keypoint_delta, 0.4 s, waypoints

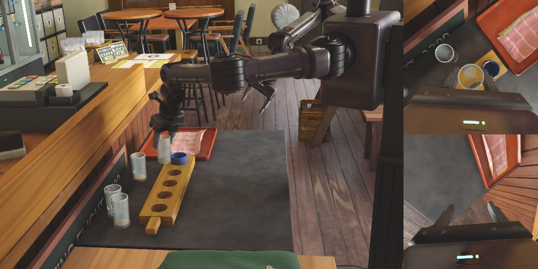R 181 589 1884, -43 87 26, -75 -50 44, 80. L -164 612 1558, -24 93 29, 77 0 64, 52. Base. Camera 744, -2 35 94, 100 5 0

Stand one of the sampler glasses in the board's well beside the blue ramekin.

R501500501500499498500499499 L533510478469499488506500480 B500500500
